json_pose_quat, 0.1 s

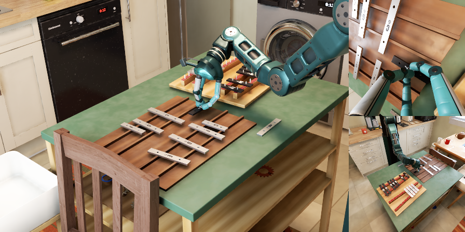R 518 209 47, -10 36 -93, 25 -89 -37, 11, tips 0 10 143, 15 9 152, -13 8 152. Base. Camera -758 879 802, 80 -36 -48, -43 -90 -5
{"arm": {"position": [0.518, 0.209, 0.047], "rotation": [0.187, -0.973, -0.133, 0.026], "gripper": 0.011, "thumb": [0.000, 0.010, 0.143], "index": [0.015, 0.009, 0.152], "middle": [-0.013, 0.008, 0.152]}, "base": [0.000, 0.000, 0.000]}

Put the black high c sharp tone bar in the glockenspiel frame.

{"arm": {"position": [0.527, 0.185, 0.077], "rotation": [0.188, -0.979, -0.083, 0.016], "gripper": 0.000, "index": [-0.009, -0.006, 0.136], "middle": [0.012, -0.007, 0.134]}}
